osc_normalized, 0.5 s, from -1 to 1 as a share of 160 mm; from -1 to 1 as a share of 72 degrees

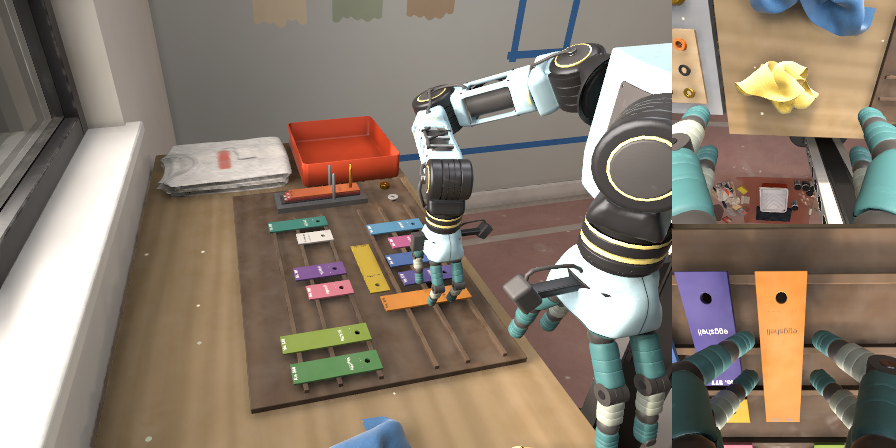R 361 -132 847, 0 0 -100, 3 100 0, 44, tips 19 -30 131, 19 30 131, -19 30 131, -19 -30 131. L 418 260 1071, 0 0 -100, 0 -100 0, 112, tips 19 66 131, 19 -66 131, -19 -66 131, -19 66 131. Base. Camera 704 509 1434, -20 -82 -54, -97 25 -1

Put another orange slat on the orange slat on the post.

[0.004, -0.006, -0.099, 0.000, 0.000, 0.000, 0.20, 0.000, 0.000, 0.000, 0.000, 0.000, 0.000, 0.000, 0.000, 0.000, 0.000, 0.000, 0.000, 0.000, 0.000, 0.000, 0.000, 0.000, 0.000, -1.00, 0.000, 0.000, 0.000, 0.000, 0.000, 0.000, 0.000, 0.000, 0.000, 0.000, 0.000, 0.000, 0.000, 0.000, 0.000]
